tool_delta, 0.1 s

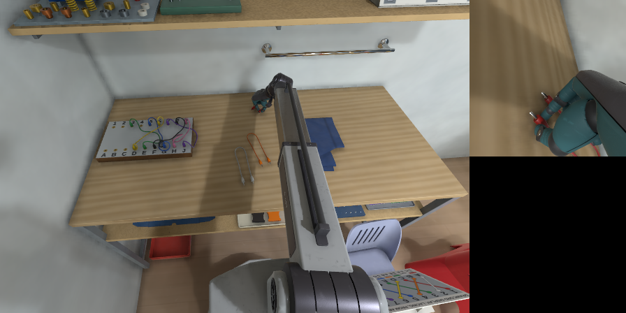R 130 761 869, 16 98 11, -81 6 58, 0, tips 16 36 122, 17 59 122, 7 33 73, -8 29 67, -17 31 59. Base. Head -5 53. Camera 1606, 0 80 60, 100 0 0

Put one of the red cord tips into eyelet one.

R500500497t500506498i501496499m500500500r500500497l501500501 B500500500
